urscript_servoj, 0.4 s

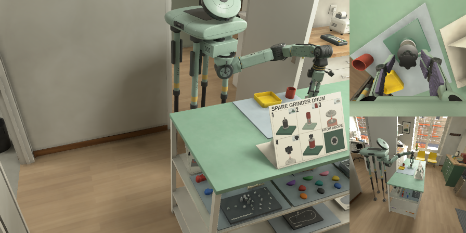R joints -61 108 75 74 -104 -109 115, 749 209 1037, 0 0 -100, 73 -69 0, 62. Torso joints 616. Base. Camera 1624 -1267 1891, -70 45 -55, 54 84 0
servoj([-1.0715, 1.8908, 1.3026, 1.2998, -1.8237, -1.9040, 2.0136])
rq_move(123)
set_torso([0.616])
set_base([0.000, 0.000, 0.0000])

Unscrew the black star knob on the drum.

servoj([-1.0719, 1.8901, 1.3015, 1.3006, -1.8229, -1.9045, 2.0131])
rq_move(198)
set_base([0.000, 0.000, -0.0005])
